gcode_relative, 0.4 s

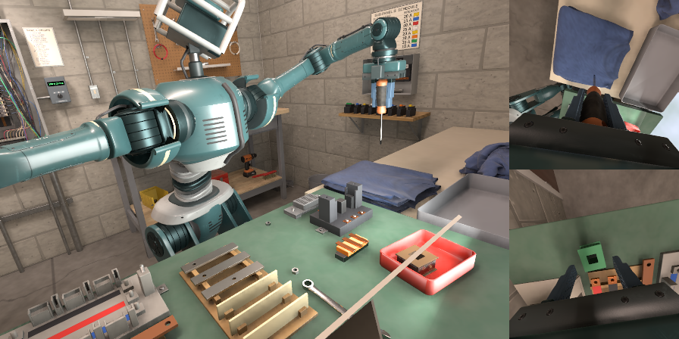R 314 -700 73, 0 1 -100, -97 25 0, 66. L 431 371 267, 0 0 -100, 97 -24 0, 33. Base. Camera 643 -582 401, -58 75 -33, 81 58 -10

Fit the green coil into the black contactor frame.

T1 G91 G1 X2.8 Y-0.4 Z-15.0 A0.3 B-0.4 C1.0 S66.4
T2 G91 G1 X0.0 Y0.0 Z0.0 A0.0 B0.0 C0.0 S0.0
